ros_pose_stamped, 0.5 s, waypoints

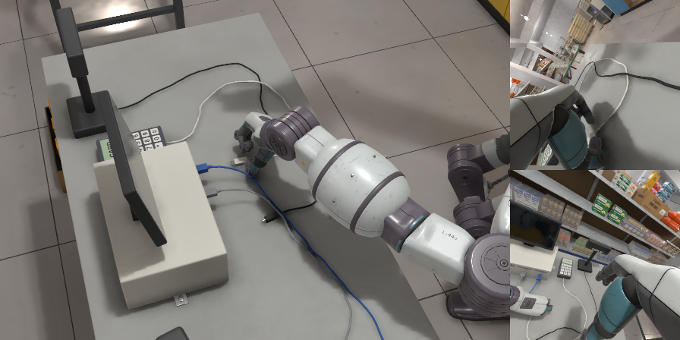R 682 127 367, 0 0 -100, 100 0 0, 119, tips 21 -14 152, 30 130 154, 6 130 155. L 743 263 7, 43 6 -90, -27 96 -7, 15, tips 24 -34 134, 26 -83 135, 9 -54 93. Camera 624 1269 1152, 6 -65 -76, -100 -8 -1
right_pose: {position: {x: 0.6823, y: 0.1267, z: 0.3673}, orientation: {x: -0.707, y: -0.707, z: 0.000, w: 0.000}}
right_gripper: {position: 0.1190}
right_thumb: {thumb_x: 0.0213, thumb_y: -0.0135, thumb_z: 0.1519}
right_index: {index_x: 0.0300, index_y: 0.1295, index_z: 0.1536}
right_middle: {middle_x: 0.0057, middle_y: 0.1302, middle_z: 0.1545}
left_pose: {position: {x: 0.7434, y: 0.2631, z: 0.0074}, orientation: {x: -0.142, y: 0.965, z: -0.002, w: 0.221}}
left_gripper: {position: 0.0146}
left_thumb: {thumb_x: 0.0240, thumb_y: -0.0336, thumb_z: 0.1337}
left_index: {index_x: 0.0258, index_y: -0.0828, index_z: 0.1354}
left_middle: {middle_x: 0.0089, middle_y: -0.0543, middle_z: 0.0929}

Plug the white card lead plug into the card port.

right_pose: {position: {x: 0.6819, y: 0.1266, z: 0.3672}, orientation: {x: -0.707, y: -0.707, z: 0.000, w: 0.000}}
left_pose: {position: {x: 0.7427, y: 0.2630, z: -0.0001}, orientation: {x: -0.148, y: 0.964, z: -0.002, w: 0.220}}
left_gripper: {position: 0.0090}
left_thumb: {thumb_x: 0.0241, thumb_y: -0.0390, thumb_z: 0.1329}
left_index: {index_x: 0.0258, index_y: -0.0778, index_z: 0.1354}
left_middle: {middle_x: 0.0089, middle_y: -0.0543, middle_z: 0.0930}
